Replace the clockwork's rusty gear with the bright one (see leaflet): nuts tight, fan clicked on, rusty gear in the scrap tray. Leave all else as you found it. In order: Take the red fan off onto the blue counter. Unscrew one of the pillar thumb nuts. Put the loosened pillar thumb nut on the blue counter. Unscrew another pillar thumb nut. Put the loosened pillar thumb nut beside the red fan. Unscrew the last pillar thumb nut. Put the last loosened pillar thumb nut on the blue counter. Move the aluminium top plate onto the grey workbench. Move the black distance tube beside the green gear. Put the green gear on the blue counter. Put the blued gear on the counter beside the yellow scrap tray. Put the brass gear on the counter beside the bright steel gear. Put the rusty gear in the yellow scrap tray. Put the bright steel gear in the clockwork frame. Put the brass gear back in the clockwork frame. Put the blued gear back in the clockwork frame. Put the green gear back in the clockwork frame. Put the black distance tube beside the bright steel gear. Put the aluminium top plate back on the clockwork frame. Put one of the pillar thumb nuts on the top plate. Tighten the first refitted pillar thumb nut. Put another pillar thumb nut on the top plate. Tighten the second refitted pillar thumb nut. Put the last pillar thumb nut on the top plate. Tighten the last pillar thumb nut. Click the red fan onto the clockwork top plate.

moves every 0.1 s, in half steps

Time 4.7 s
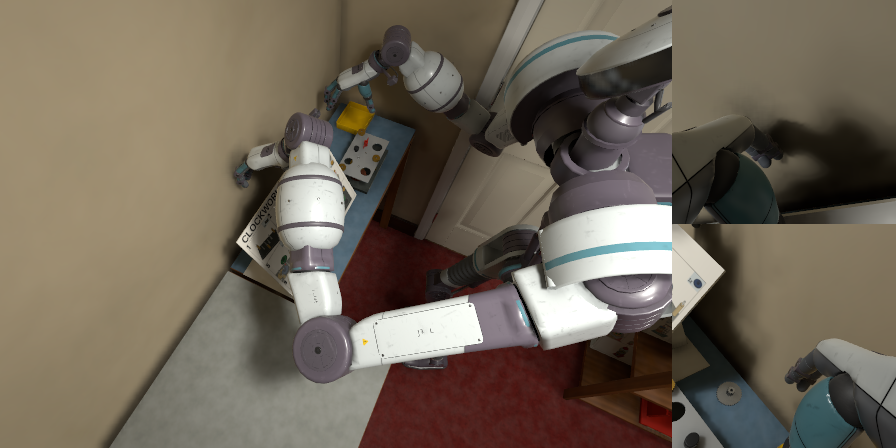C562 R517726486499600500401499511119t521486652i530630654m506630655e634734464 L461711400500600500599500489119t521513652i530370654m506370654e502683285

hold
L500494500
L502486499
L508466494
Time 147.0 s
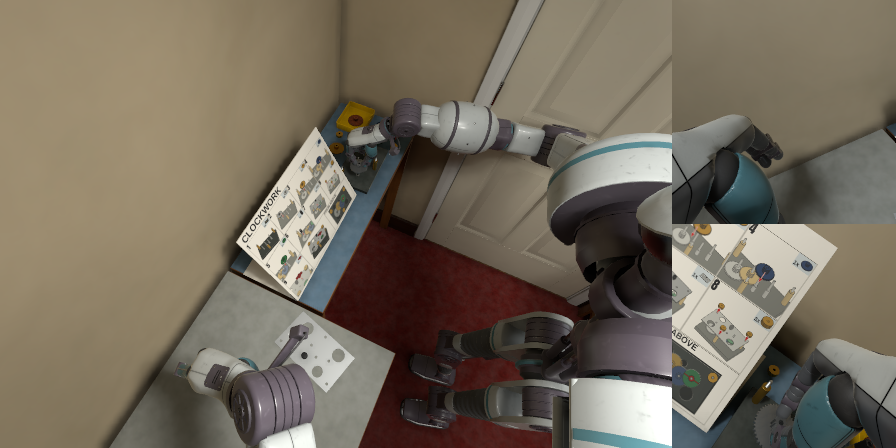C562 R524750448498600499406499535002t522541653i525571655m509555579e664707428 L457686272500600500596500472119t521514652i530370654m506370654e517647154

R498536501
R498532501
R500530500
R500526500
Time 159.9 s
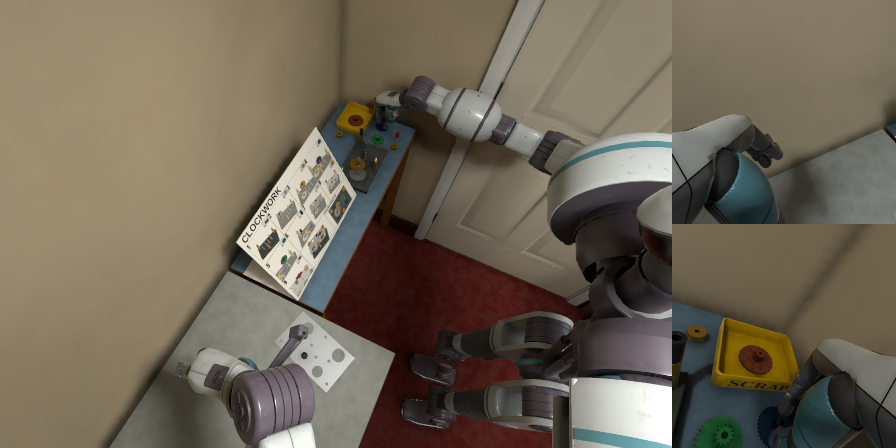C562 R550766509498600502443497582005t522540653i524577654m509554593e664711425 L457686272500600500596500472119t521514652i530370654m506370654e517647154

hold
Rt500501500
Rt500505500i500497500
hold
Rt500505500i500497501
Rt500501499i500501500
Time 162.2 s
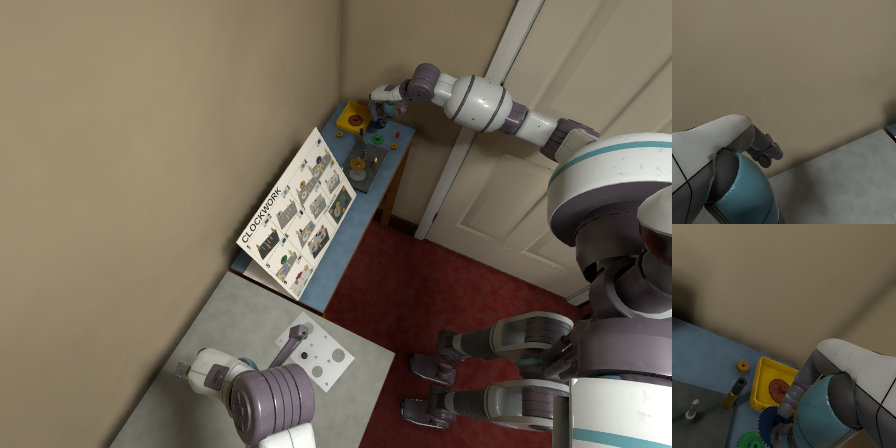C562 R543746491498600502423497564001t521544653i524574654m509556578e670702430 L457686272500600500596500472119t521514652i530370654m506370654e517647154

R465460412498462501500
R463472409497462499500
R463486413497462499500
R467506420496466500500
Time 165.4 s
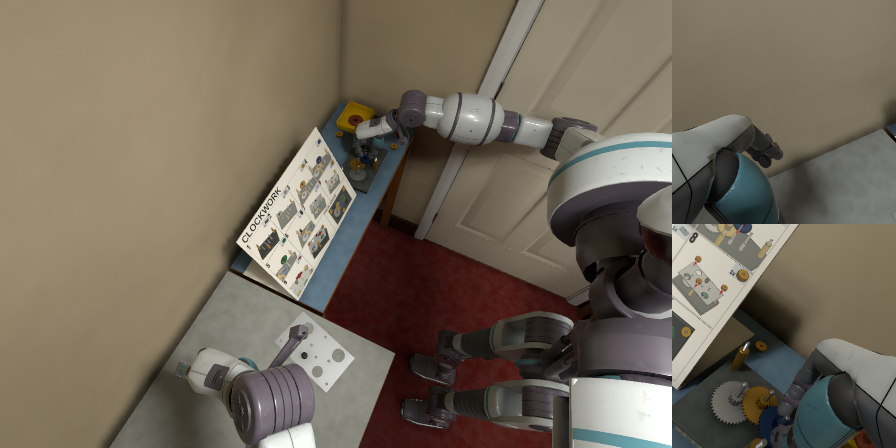C562 R531757462498600499404498528003t521542653i524575654m509556578e669701431 L457686272500600500596500472119t521514652i530370654m506370654e517647154

R500486500t500499500i500501500
R500468500
R499446503
R504434507500502500500t501498500m500500502
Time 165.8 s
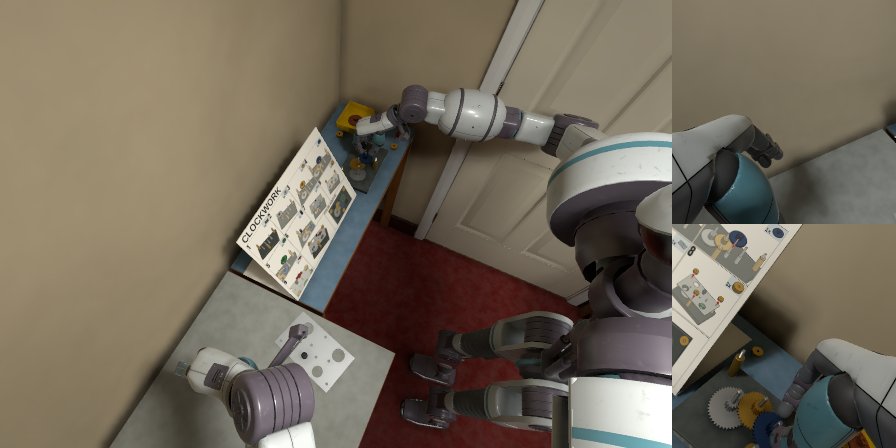C562 R531751463498600499404498528004t521541653i524575654m509556578e669699432 L457686272500600500596500472119t521514652i530370654m506370654e517647154

R508434519500504500500i500501500m500498509
R515444533500506500500m500499506
R523472551500508500500m500499509
R528506565500510500500m499500506
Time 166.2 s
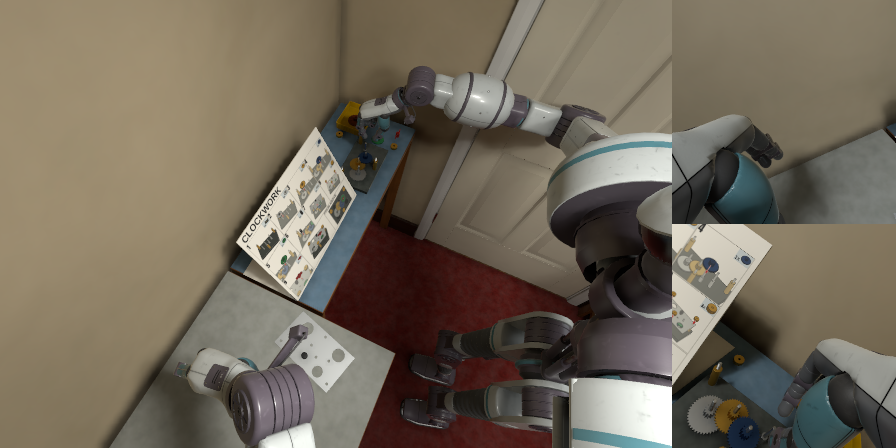C562 R534740467497600499405498532006t522539653i524576654m509554585e671694435 L457686272500600500596500472119t521514652i530370654m506370654e517647154

R532540573502510499500m499500506
R534560577502512499500
R532574573502512499500m500500502
R529576566503510501500
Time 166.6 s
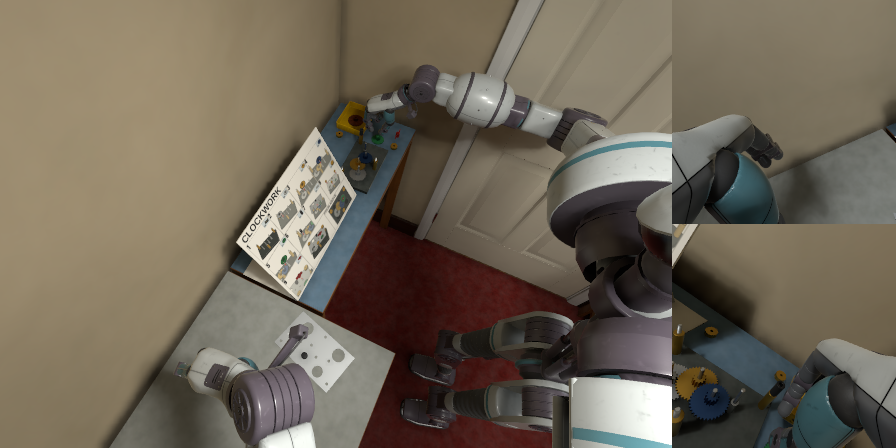C562 R541751485498600500408498540005t522539653i524576654m508554592e672697433 L457686272500600500596500472119t521514652i530370654m506370654e517647154

R521564548503508501500
R513548529
R507526512
R504510503502502499500
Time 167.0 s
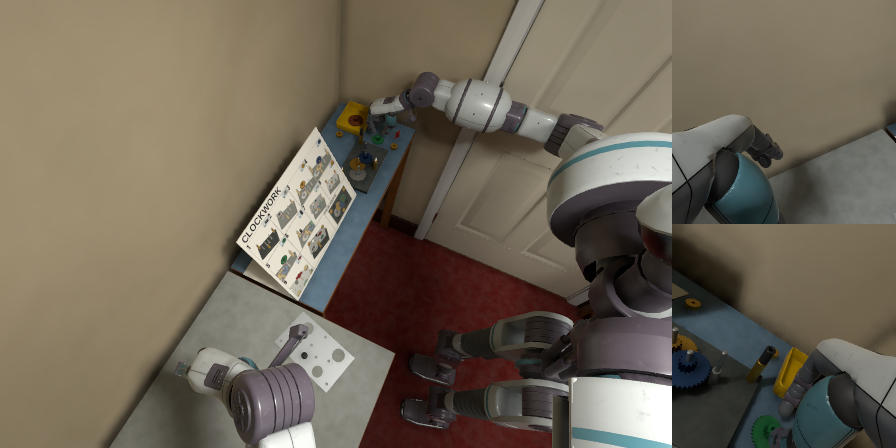C562 R545761493498600500410498543005t522539653i524576654m508554593e671699431 L457686272500600500596500472119t521514652i530370654m506370654e517647154

R500500500
hold
hold
R499512498
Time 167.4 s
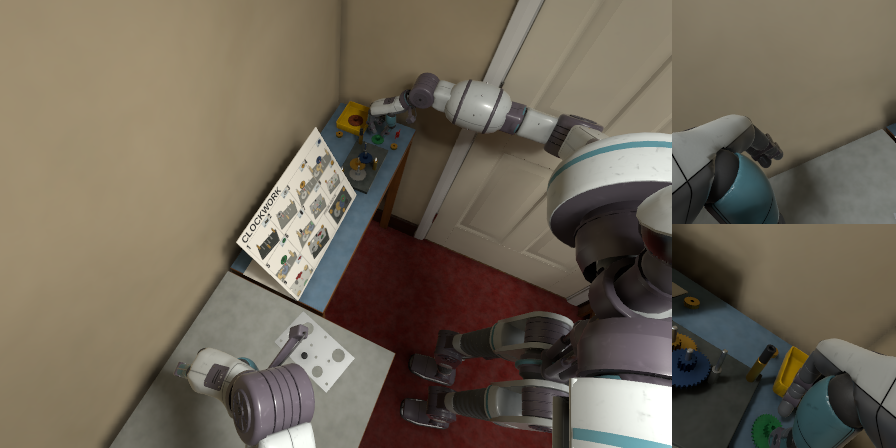C562 R545761493498600501410498544005t522539653i524576654m508554593e671700431 L457686272500600500596500472119t521514652i530370654m506370654e517647154

R498524496
R499528498
R500520500
R502512499
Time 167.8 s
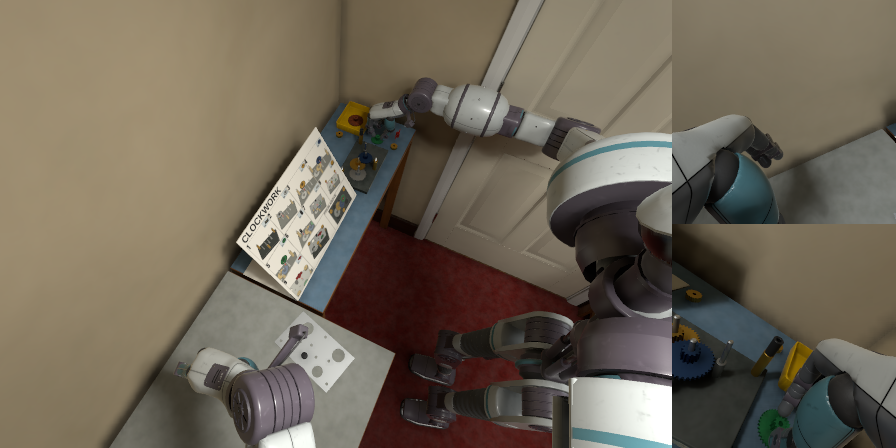C562 R545766492498600501410498544006t522539653i524576654m508554593e670702430 L457686272500600500596500472119t521514652i530370654m506370654e517647154

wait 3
Rt499500500
Rt500501500
R500502500t500504500i500497501
hold
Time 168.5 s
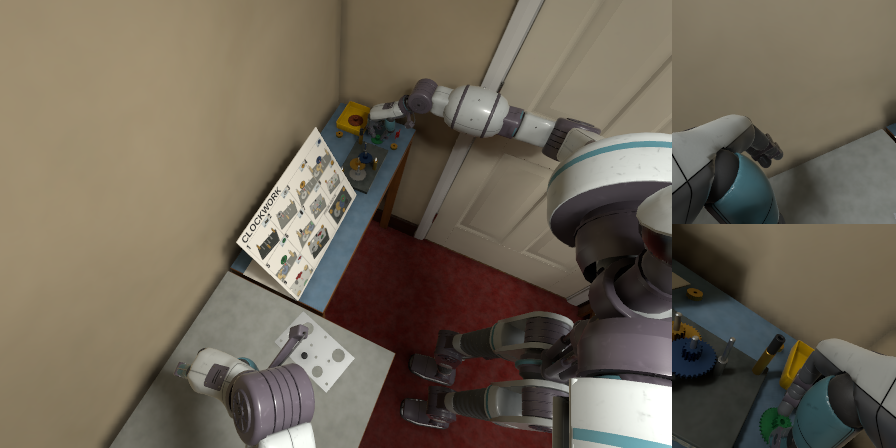C562 R545767492498600501410498544005t522540653i524576655m508554593e670702430 L457686272500600500596500472119t521514652i530370654m506370654e517647154

Rt500505500i500496500
Rt500502499
Rt500506498i501494498m500500498
Rt501509497i502490497m500499496
Rt501511497i502489496
Rm500500496
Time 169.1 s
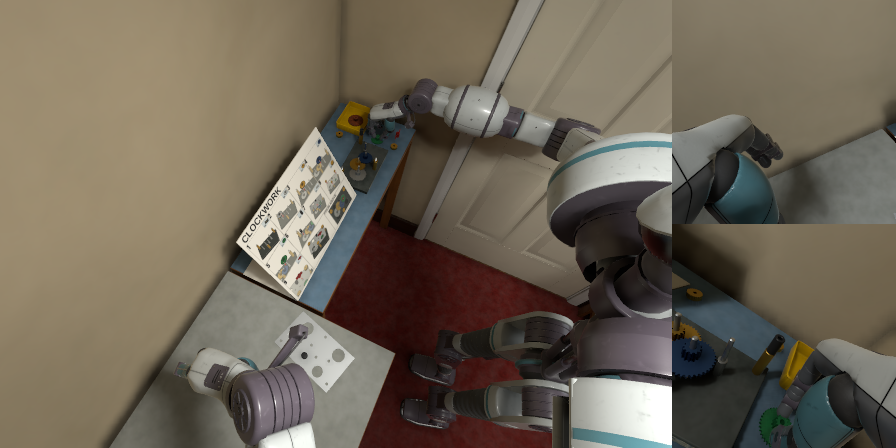C562 R545767492498600501410498544001t522542653i524573655m508553590e670702429 L457686272500600500596500472119t521514652i530370654m506370654e517647154

Ri501490497m500500496
Rm500500496
Rm500500496
hold
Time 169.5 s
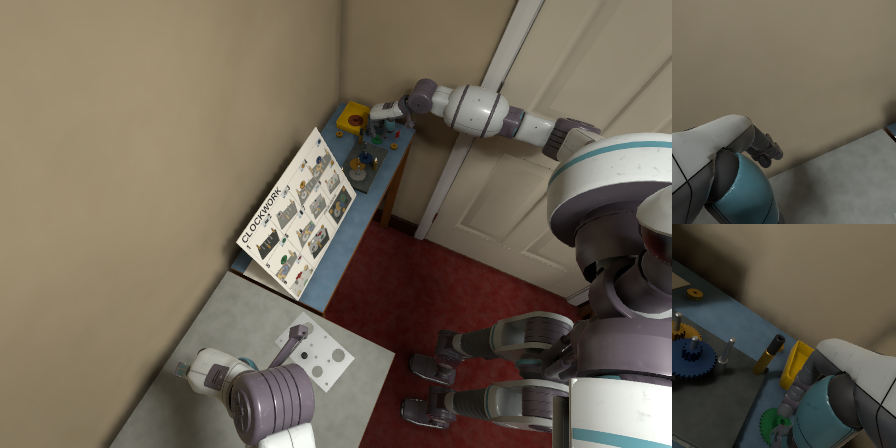C562 R545767492498600501410498544001t521542653i524573655m508554585e670702430 L457686272500600500596500472119t521514652i530370654m506370654e517647154

R500500500m500500496
R499484498
R496462497m500501497
R491434487
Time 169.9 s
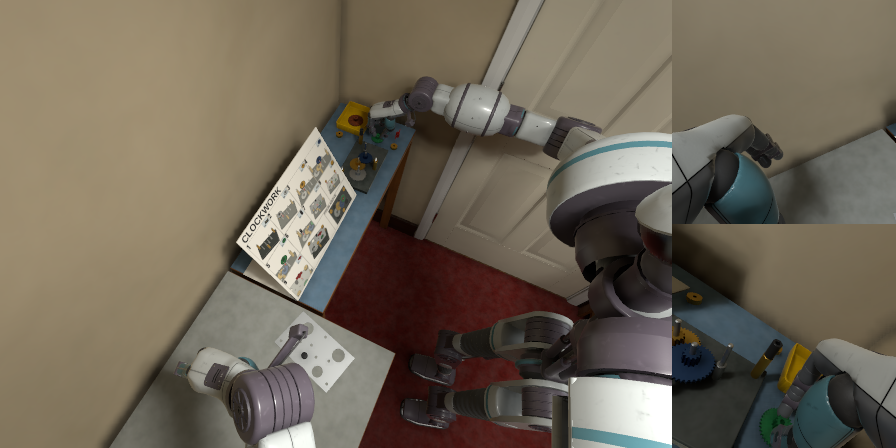C562 R545763492498600501410498544001t521542653i524573655m509554581e671701430 L457686272500600500596500472119t521514652i530370654m506370654e517647154

R483418473
R472422456500502500500m500501499
R463434443500504500500
R457456432
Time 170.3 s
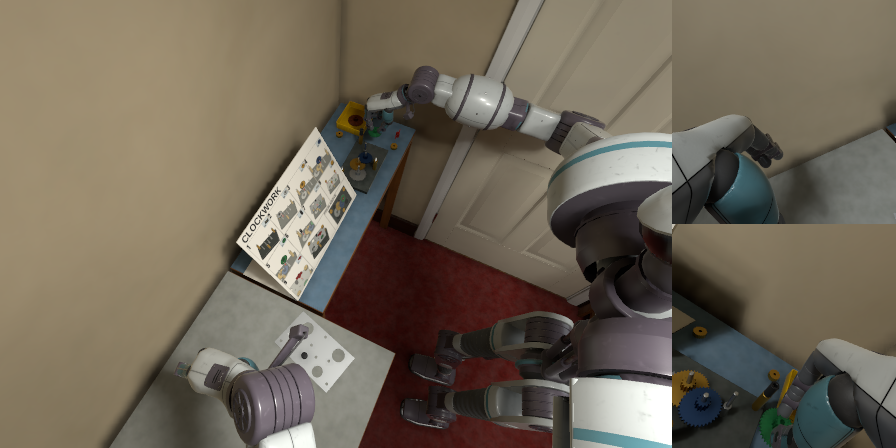C562 R539747483497600501411497545002t521542653i524573655m509556579e671698432 L457686272500600500596500472119t521514652i530370654m506370654e517647154

R454472431499502498500
R464492445500502500500
R476504463500502500500
R490508481
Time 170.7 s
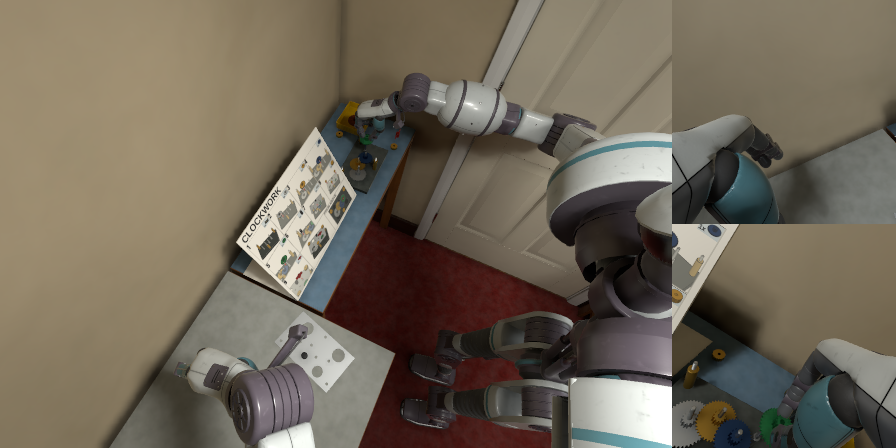C562 R531744471498600502412498547002t521542653i524573655m509556579e667701432 L457686272500600500596500472119t521514652i530370654m506370654e517647154

hold
hold
hold
hold
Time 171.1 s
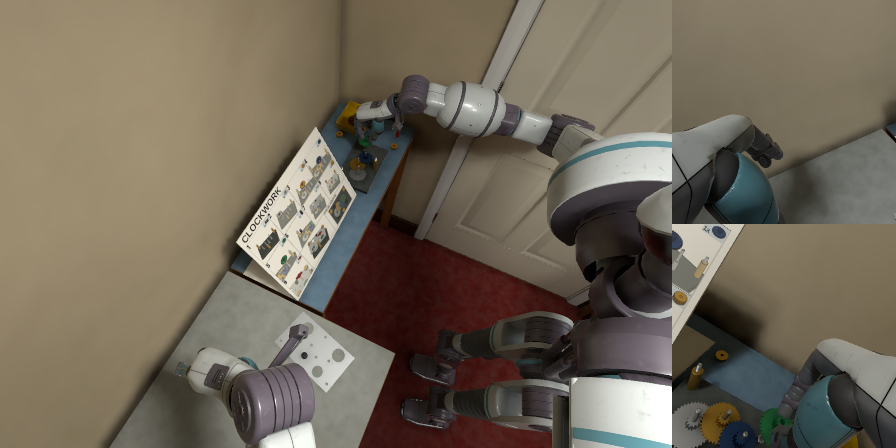C562 R531745471498600501412498547002t521542653i524573655m509556579e667701432 L457686272500600500596500472119t521514652i530370654m506370654e517647154

R500502500498500501500
R500504500496500500500
R501508502
R501512502
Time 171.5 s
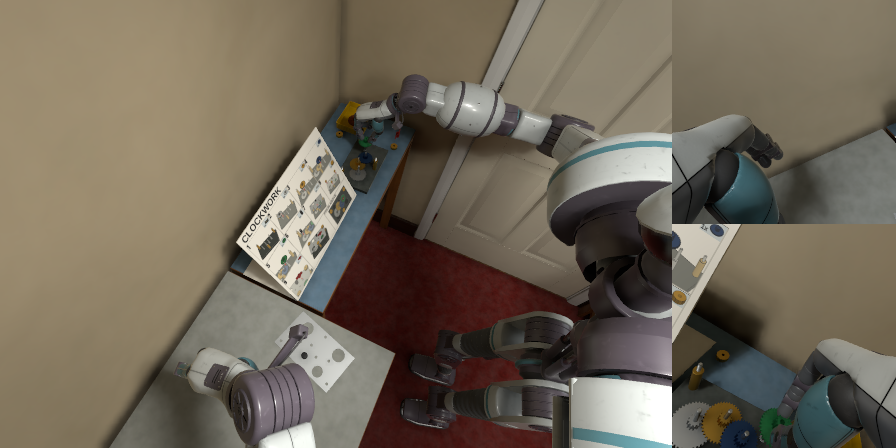C562 R531746471498600499412498547002t521542653i524573655m509556579e666701432 L457686272500600500596500472119t521514652i530370654m506370654e517647154

R502520499
R502524499
R500536500
R498532501
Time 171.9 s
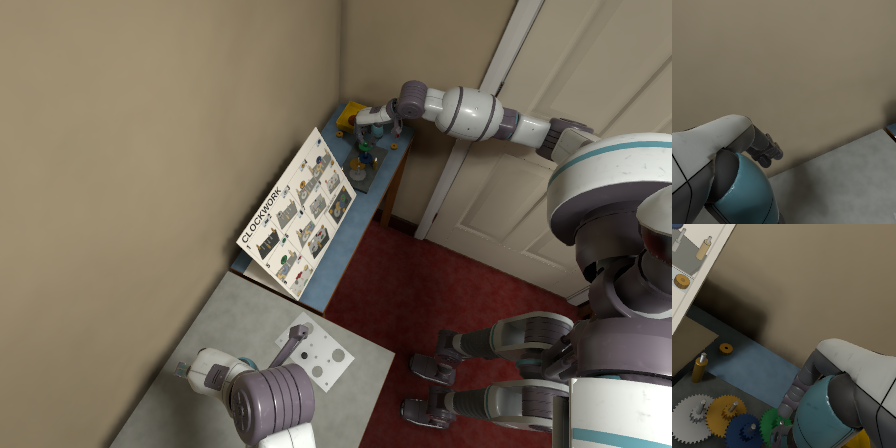C562 R531752470498600499412499547002t521542653i524573655m509556579e666703431 L457686272500600500596500472119t521514652i530370654m506370654e517647154

R500528500
R500522500
R500512500
hold
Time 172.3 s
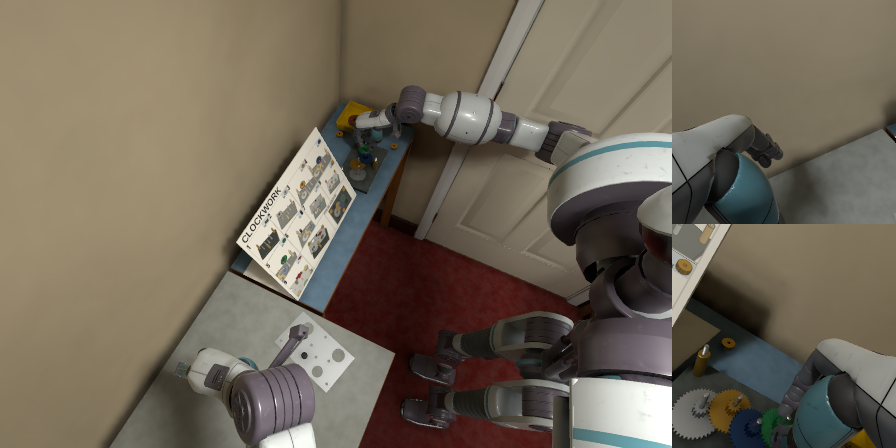C562 R531755470498600500412498547002t521542653i524573655m509556579e666704429 L457686272500600500596500472119t521514652i530370654m506370654e517647154

R500504500
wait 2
Rt501505499i501495499
Rt500499500i500499500
Ri500501500
Rt500499500
Ri500501500
Rt500499500i500502500
Rt500497500i499504500
Rt500496500i499504500
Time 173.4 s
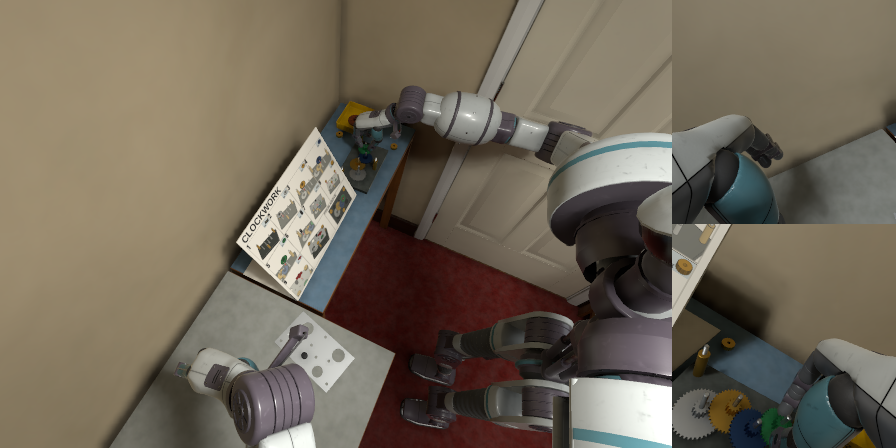C562 R531755470498600499412498547006t521539653i524575655m509556579e666704429 L457686272500600500596500472119t521514652i530370654m506370654e517647154

Rt500496500i499504500
hold
R500494500t501500500
R500482500t500501500
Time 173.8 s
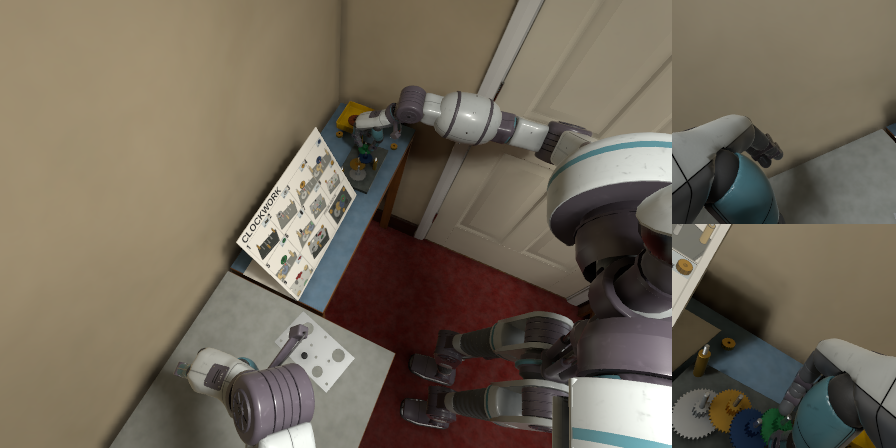C562 R531755470498600499412498547010t521537653i523579655m509556579e666704429 L457686272500600500596500472119t521514652i530370654m506370654e517647154

R498470501t500503500i500499500m500499513
R500464500t501507499i501494499m500499511
R500464504t500500501i500500501m500500511
R497468511t500498500i500502500m500500503
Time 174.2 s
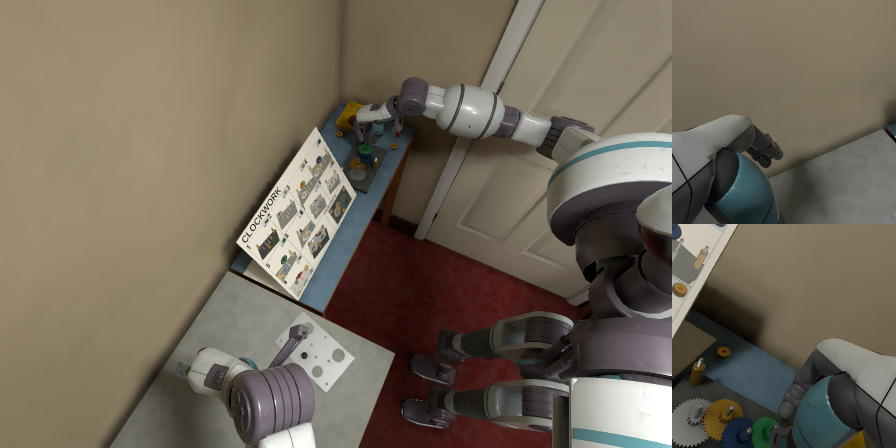C562 R531747471498600500412498547005t522540653i524577655m509554592e667702431 L457686272500600500596500472119t521514652i530370654m506370654e517647154

R492474527500502500500m500500502
R488482550502504499500i500501500m500500501
R485488558502504499500
R487494552503504501500
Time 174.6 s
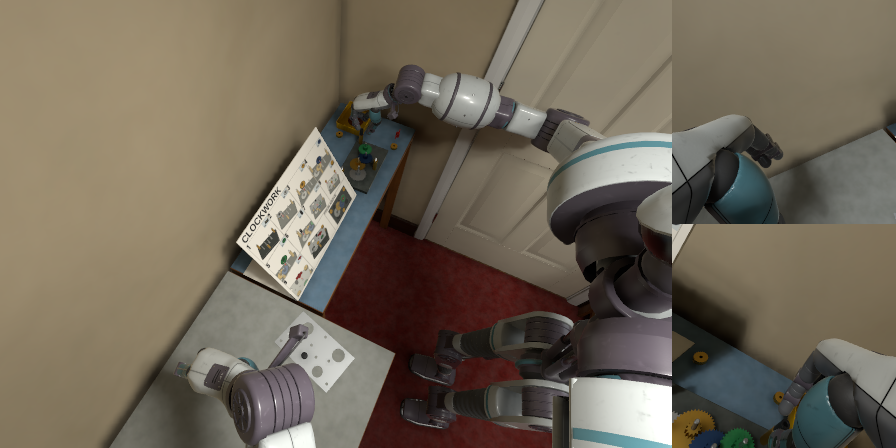C562 R529744480498600500413498549008t522538653i524579655m509554593e662699435 L457686272500600500596500472119t521514652i530370654m506370654e517647154

R491496534
R499500514
R501500502
hold
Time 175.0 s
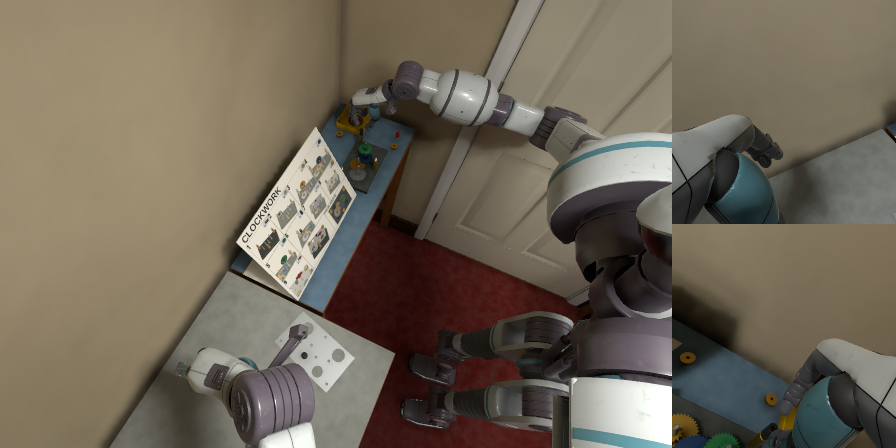C562 R528743484498600501413497550008t522538653i524579655m509554593e661698436 L457686272500600500596500472119t521514652i530370654m506370654e517647154

hold
hold
R499516498
R499530498
R499532498
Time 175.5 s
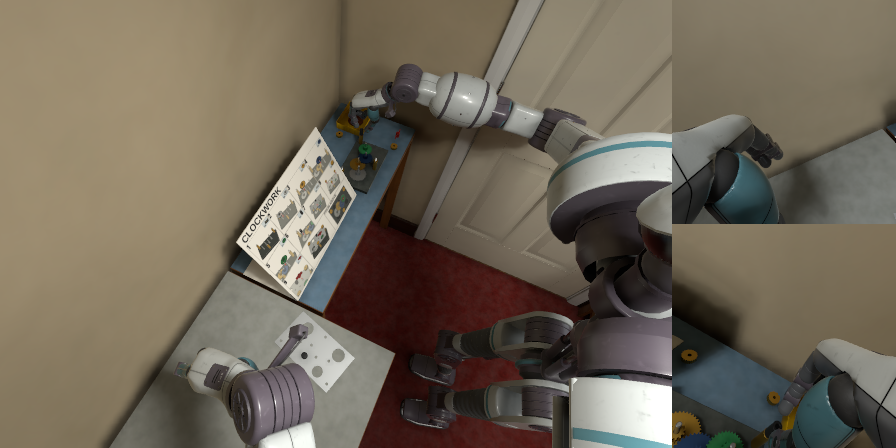C562 R528747484498600501413498550008t522538653i524579655m509554593e661699435 L457686272500600500596500472119t521514652i530370654m506370654e517647154

R498522501
R500514500
hold
hold
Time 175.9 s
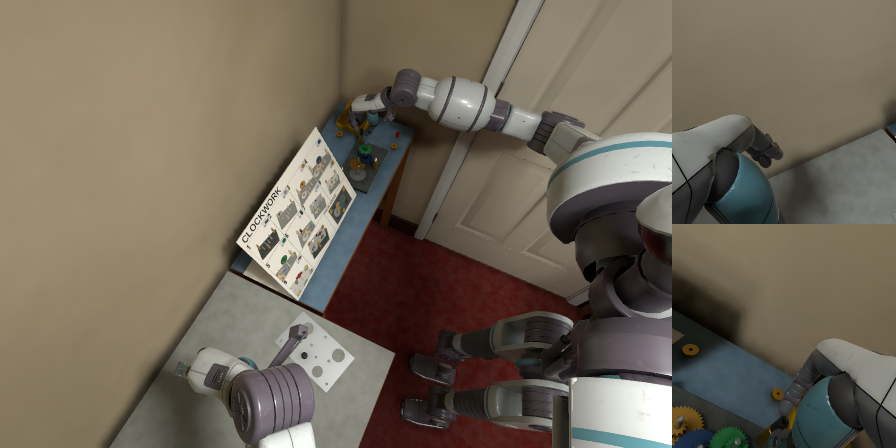C562 R528750484498600501413497550008t522538653i524579655m509554593e660701434 L457686272500600500596500472119t521514652i530370654m506370654e517647154

hold
Rt500502500i500496500
Rt500504500i500495500
Ri501495500
Rt500503500i501495500
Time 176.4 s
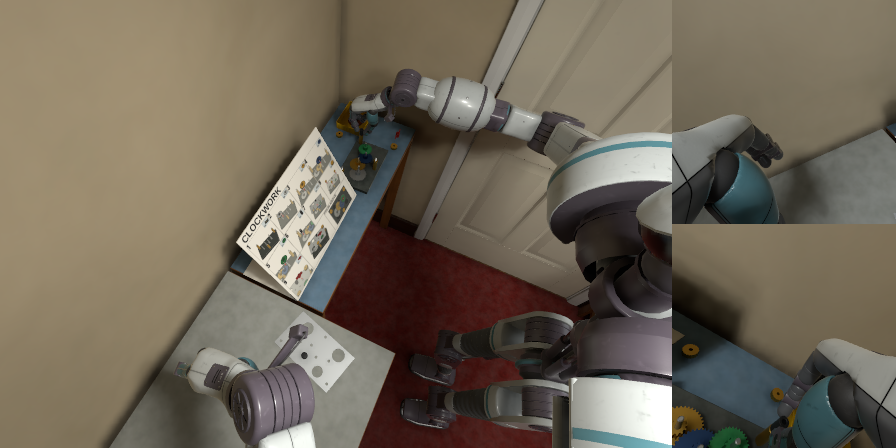C562 R528750484498600501413497550004t522540653i524575655m509554593e660701434 L457686272500600500596500472119t521514652i530370654m506370654e517647154

Rt500498500i501495500
Ri500495500
Rt500502500i500498499
Rt500507499i500495498m500500497
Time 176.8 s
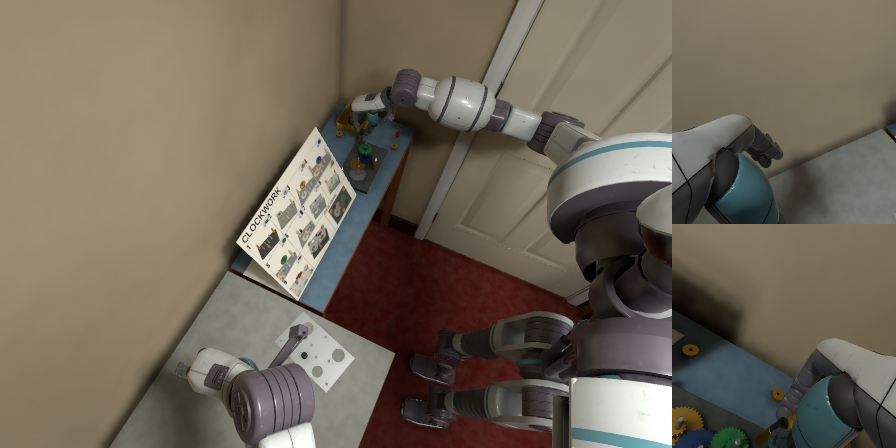C562 R528750484498600501413497550003t522539653i524570655m509554593e660701434 L457686272500600500596500472119t521514652i530370654m506370654e517647154

Rt500508498i501494497m500499496
Rt500508498i501493498m500499496
Rm500500496
Rm500500496
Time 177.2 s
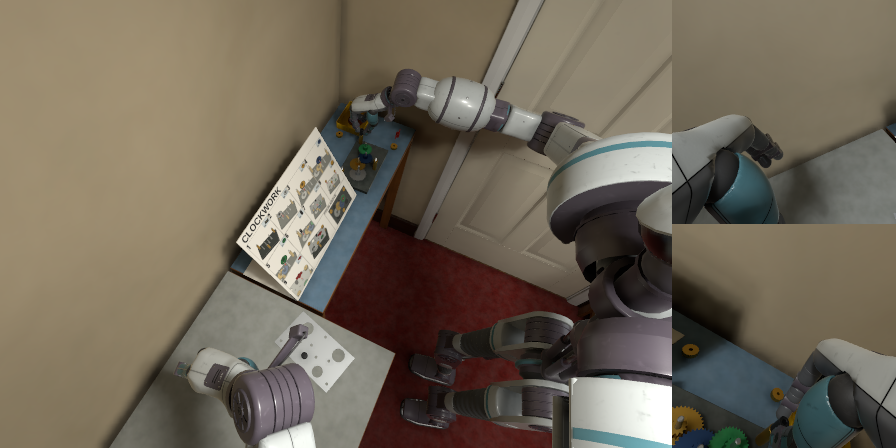C562 R528750484498600501413497550000t521541653i524570655m509554589e660701434 L457686272500600500596500472119t521514652i530370654m506370654e517647154

Rm500500496
hold
Rm500500496
R500490500
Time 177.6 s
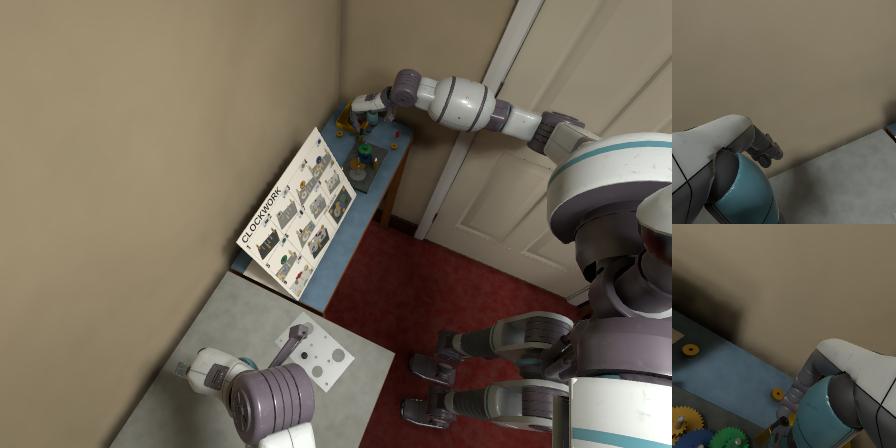C562 R528750484498600501413497550000t521541653i524570655m509554584e660701434 L457686272500600500596500472119t521514652i530370654m506370654e517647154

R500476500t501507499m500500496
R500464500
R499464498m500501498
R498472483
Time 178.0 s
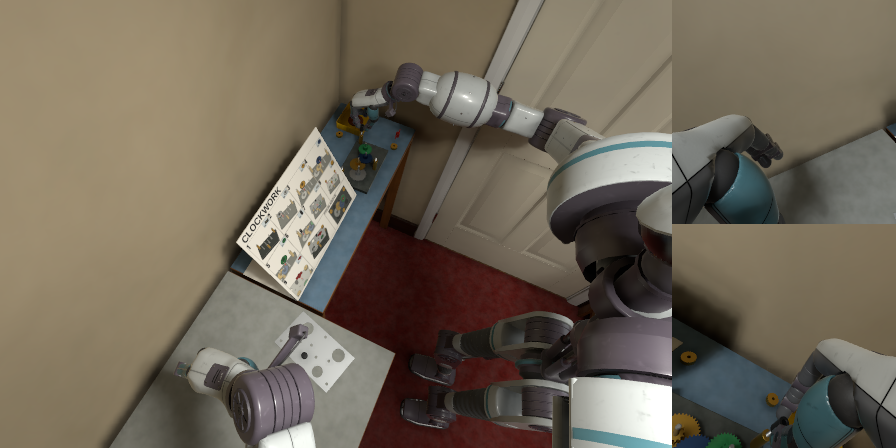C562 R528743484497600502413497550000t521541653i524570655m509554580e661698436 L457686272500600500596500472119t521514652i530370654m506370654e517647154

R495486457
R495502430
R491512407500502500500
R490518396
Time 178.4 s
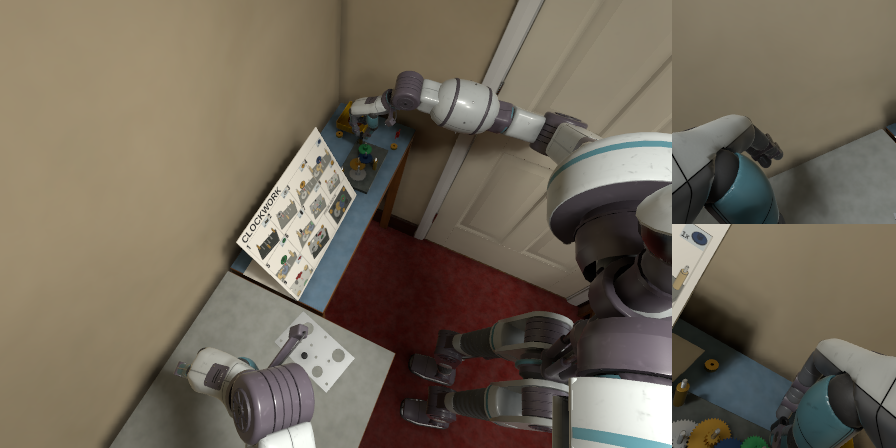C562 R526743470497600501414497550001t521542654i524570655m509555579e662702433 L457686272500600500596500472119t521514652i530370654m506370654e517647154

R491520394
R490518405499500498500
R493516427
R496510454
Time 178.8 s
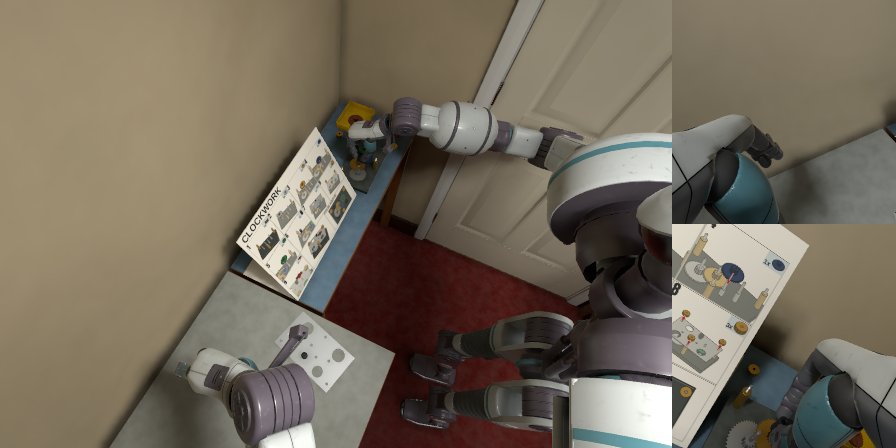C562 R524747450498600502414497551001t521542654i524570655m509555579e662709427 L457686272500600500596500472119t521514652i530370654m506370654e517647154

R499506480
hold
hold
hold
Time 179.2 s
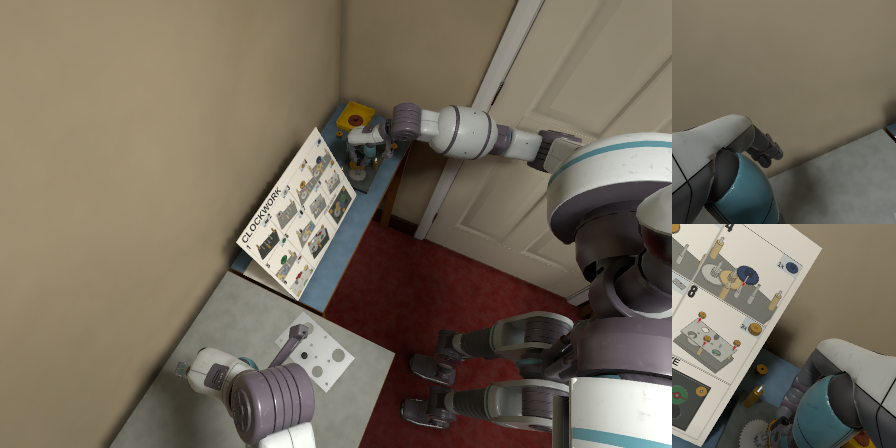C562 R524747448498600501414498551001t521542654i524570655m509555579e662710426 L457686272500600500596500472119t521514652i530370654m506370654e517647154

hold
R499500498
R499504498497500499500
R500510500
R501516502
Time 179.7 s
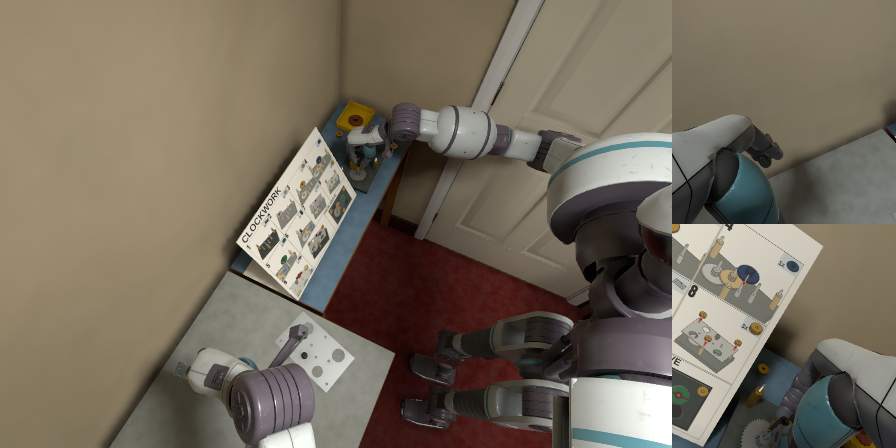C562 R524748448498600500414499551001t521542654i524570655m509555579e662710426 L457686272500600500596500472119t521514652i530370654m506370654e517647154

R500526500
R500534500
R500534500
R500526500
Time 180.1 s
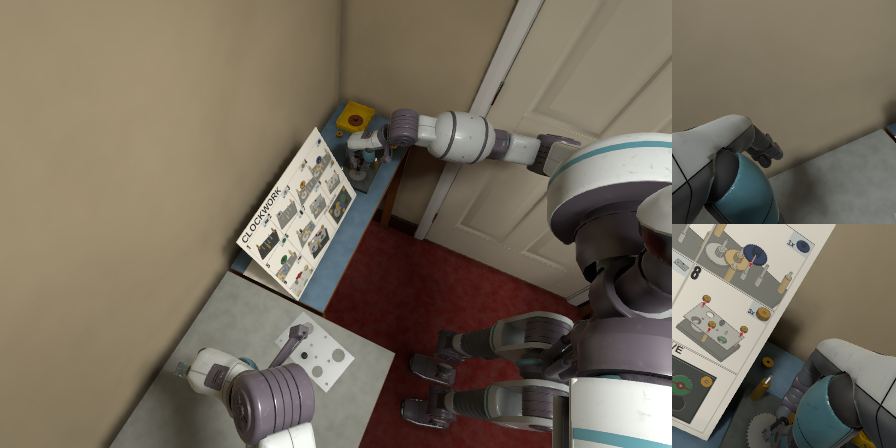C562 R524755448499600500414499551001t521541654i524570655m509555579e662712424 L457686272500600500596500472119t521514652i530370654m506370654e517647154

R500514500
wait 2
Rt501504499i501497499
Rt500499500i500499500
Ri500501500
Rt500499500
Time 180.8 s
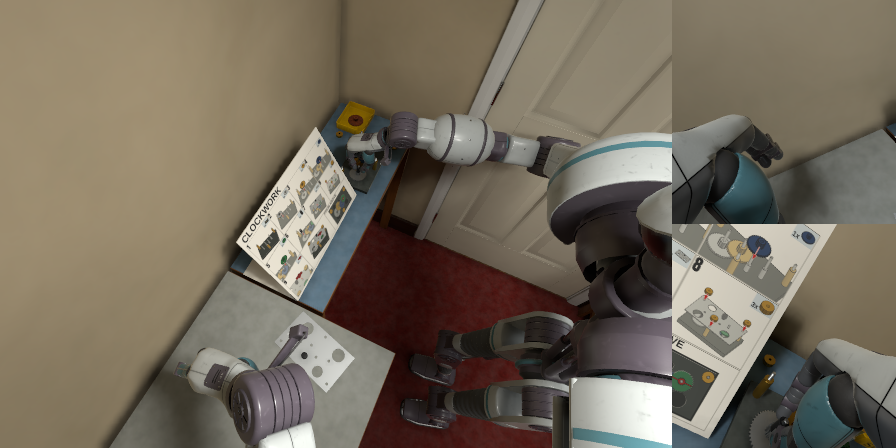C562 R524756448498600500414499551003t521540654i524571655m509555579e662713424 L457686272500600500596500472119t521514652i530370654m506370654e517647154

Rt500499500i500501500
Rt500499500i500501500
Rt500495500i499506500m500500501
Ri499508500m500498504
Rt500498500i499506500m500499508
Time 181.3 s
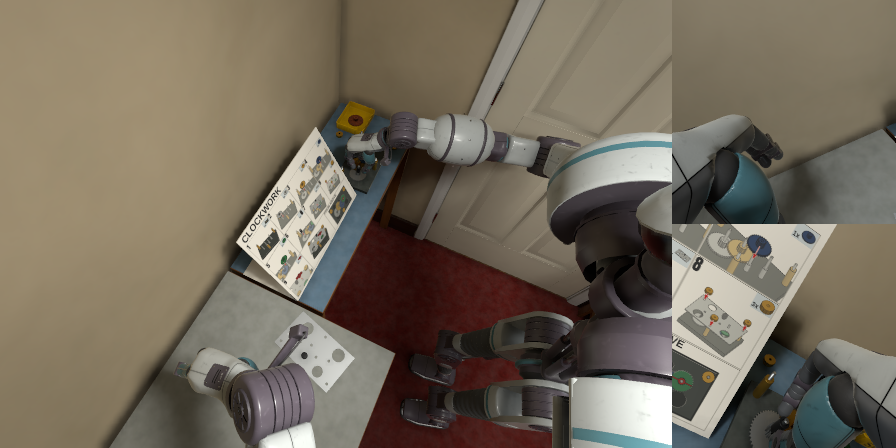C562 R524756448498600500414499551010t521535654i524578655m509554582e662713424 L457686272500600500596500472119t521514652i530370654m506370654e517647154

Rm500500506
Rt501501500m500500504
Rm500500503
R500492500m500500503
R500476500m500500503
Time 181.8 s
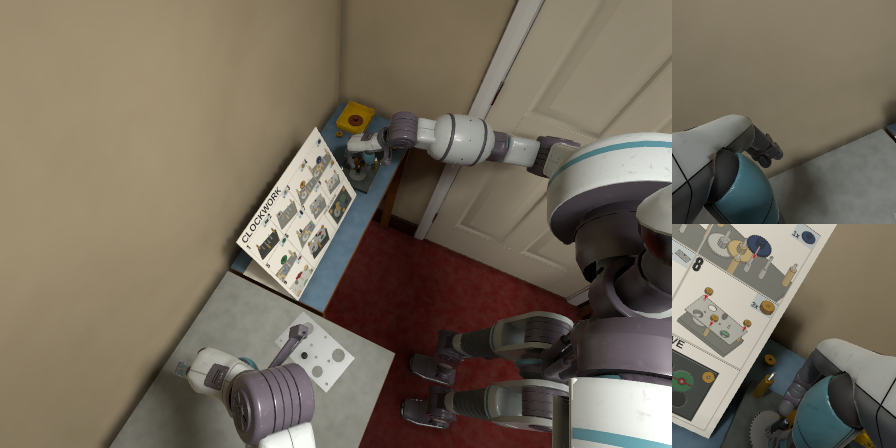C562 R524756447498600500414499551010t521536654i523579655m509554589e662712424 L457686272500600500596500472119t521514652i530370654m506370654e517647154

R499458498m500500503
R497446495m500500503
R492442477500496500500m500501502
R487444450500488500500
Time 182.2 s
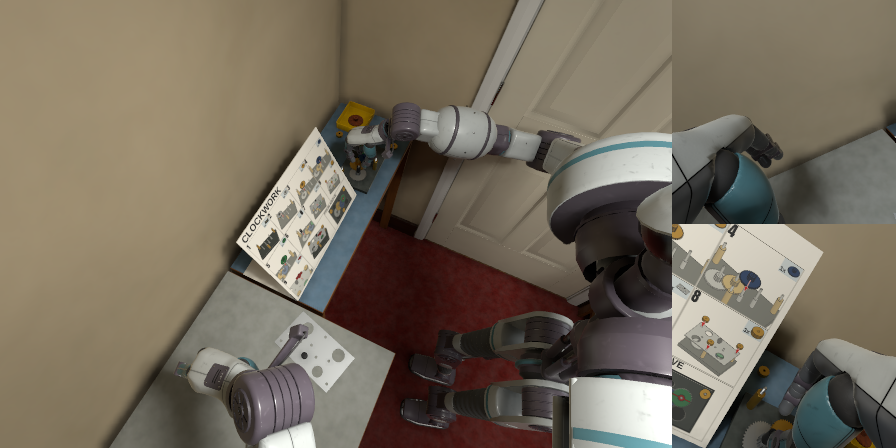C562 R524747447498600500414498550010t521536654i523579655m509553592e661710427 L457686272500600500596500472119t521514652i530370654m506370654e517647154

R480454424499484498500
R475468407499480498500
R472480397500478500500
R472490392500476500500
